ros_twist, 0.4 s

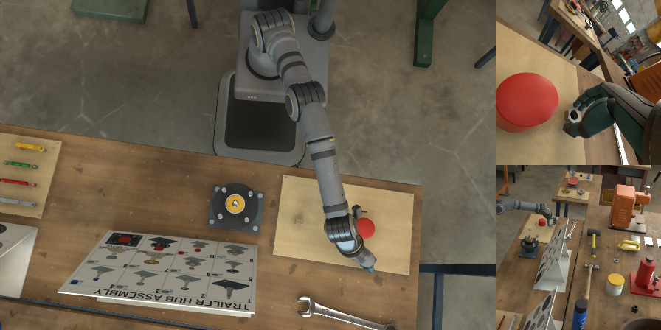R 643 283 15, 0 0 -100, 62 79 0, 33, tips 13 17 104, 17 62 105, 4 64 105. Base. Camera 685 -26 1172, -23 -1 -97, -8 100 1

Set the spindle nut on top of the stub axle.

twist: {linear: {x: 0.000, y: 0.002, z: -0.003}, angular: {x: 0.00, y: 0.00, z: 0.00}}
gripper: {position: 0.029}
thumb: {thumb_x: 0.000, thumb_y: 0.010, thumb_z: 0.000}
index: {index_x: 0.000, index_y: -0.015, index_z: 0.000}
middle: {middle_x: 0.000, middle_y: -0.012, middle_z: 0.000}
cmd_vel: {linear: {x: 0.000, y: 0.000}, angular: {z: 0.000}}
